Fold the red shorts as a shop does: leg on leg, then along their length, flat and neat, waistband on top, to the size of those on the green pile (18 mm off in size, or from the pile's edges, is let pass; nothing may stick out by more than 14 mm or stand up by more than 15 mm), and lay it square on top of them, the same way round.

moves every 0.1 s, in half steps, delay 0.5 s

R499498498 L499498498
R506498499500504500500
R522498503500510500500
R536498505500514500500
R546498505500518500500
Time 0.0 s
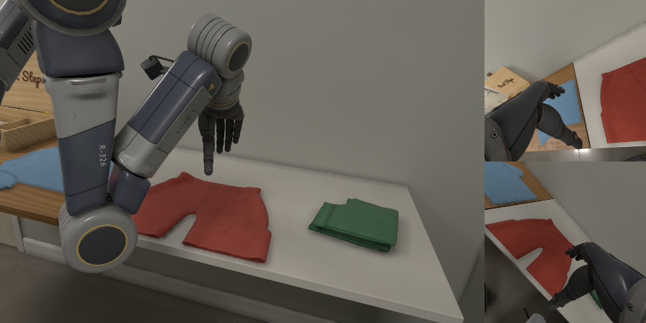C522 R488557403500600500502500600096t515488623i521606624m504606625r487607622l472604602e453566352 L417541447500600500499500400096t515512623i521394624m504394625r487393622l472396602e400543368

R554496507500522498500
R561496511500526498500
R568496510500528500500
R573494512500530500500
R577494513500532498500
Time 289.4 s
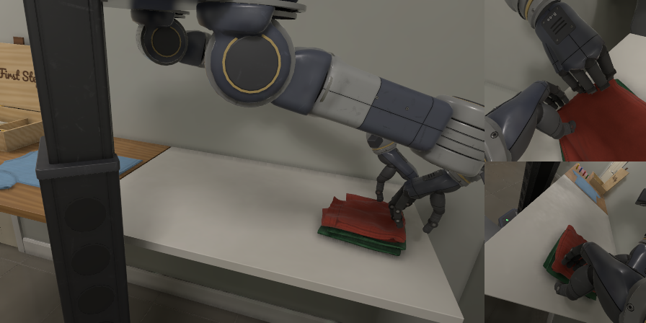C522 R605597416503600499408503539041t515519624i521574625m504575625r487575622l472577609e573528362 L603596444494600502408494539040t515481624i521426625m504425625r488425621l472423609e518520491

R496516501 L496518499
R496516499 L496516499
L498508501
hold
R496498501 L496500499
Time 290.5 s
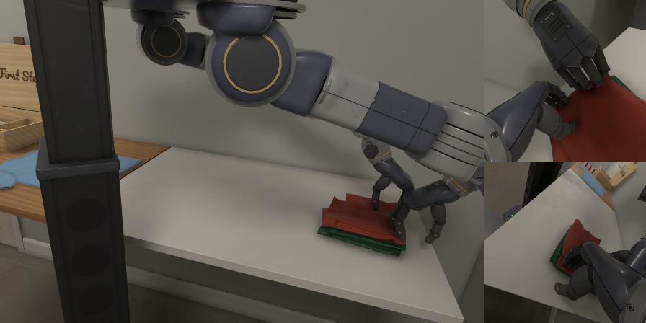C522 R606603415506600498408507538040t515519624i521574625m504575625r487575622l472577609e572530364 L602603443494600502408494538040t515481624i521425625m504425625r488425621l472423609e517523490

R498506500 Li500501501
R498506500 L496502499
R498506500 L496504501500498500500
hold
R496504499r501501500 L498504501t500500501
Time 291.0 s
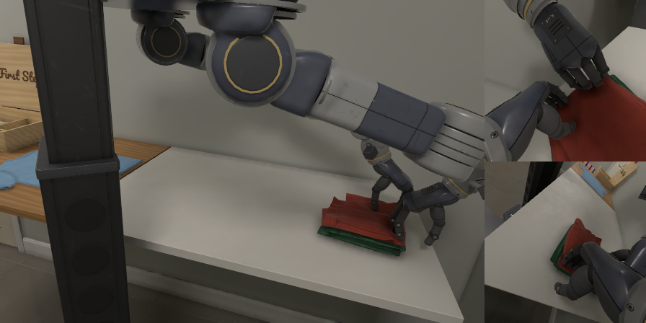C522 R606604415506600498408507538040t515519624i521574625m504574625r487575622l472577609e572531364 L602603444494600502408494538040t515481624i521425625m504425625r488425621l472423609e517524490

R496504499m499501501 L498504501
R496504499i500501501 L496504501i500500499
R498506501 L496504501
Rm500502501
R496504501 L498504501
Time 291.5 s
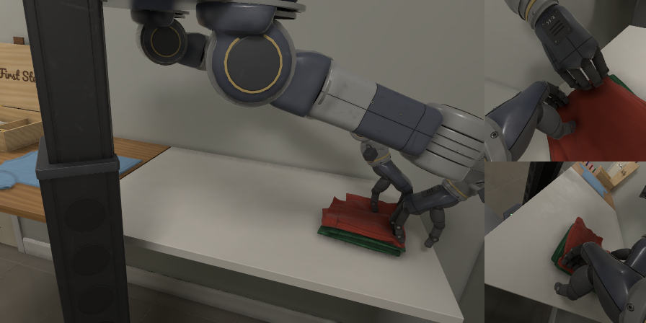C522 R606606415506600498408507538040t515519624i521574625m504574625r487575622l472577609e572531366 L602604443494600502407494537040t515481624i521426626m504425625r488425621l472423609e517524490

hold
hold
Ri500501500r499500500 Lt500501499
hold
Ri500501499m500503500
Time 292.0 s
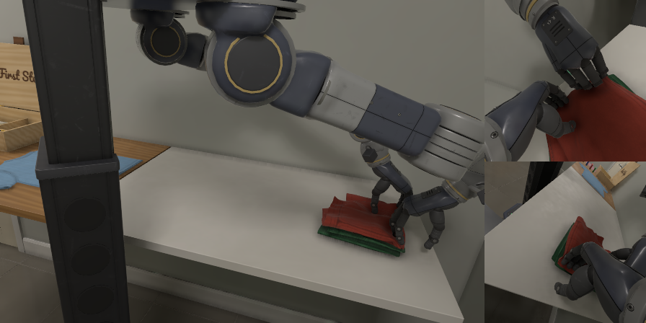C522 R606607415506600498408506538040t515519624i521574626m504574625r488575622l472577609e571532366 L602605444494600502407494537040t515480625i521426625m504425625r488425621l472423609e517525490

hold
R496504499 L496502501
R496506499m500503501 L496504501
R498506501 L496506501
R498506501
R496506501 Lt500500501
R496506499i500501501 L498506501
R496506499m501503502
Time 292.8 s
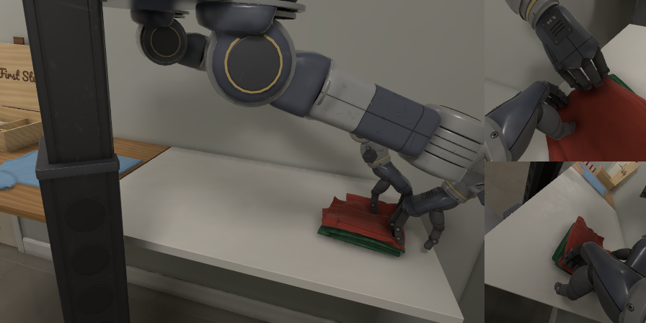C522 R606607415506600498408506538040t515519624i521574625m504574625r487575621l472577609e571532366 L602605443494600502407494537040t515481624i521426625m504426625r488425621l472423609e517525489

hold
hold
Rr500501500
Rm500504501 Li500500501
hold
